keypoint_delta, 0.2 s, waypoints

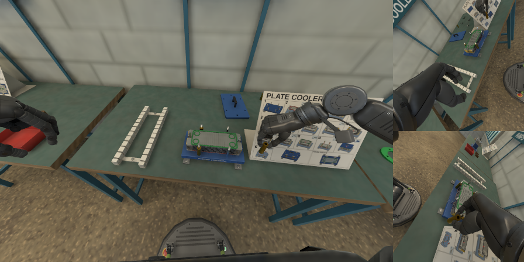R 245 380 276, 0 100 0, -97 0 23, 5, tips 16 33 124, 16 59 125, 7 45 62, -10 42 56, -22 42 51. L -342 226 164, 0 100 0, -69 0 -73, 34, tips 15 -22 124, 24 -71 125, 6 -71 125, -10 -40 66, -22 -39 60. Base. Head -3 46. Camera 538, 0 74 67, 100 0 0

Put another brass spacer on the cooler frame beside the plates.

R400490520496500503504500497t500514496i502488496m500500500r500500500l501499501 L500500500503500503497500497t500500500i500500500m500500500r500500500l500500500 B500499500 E496496
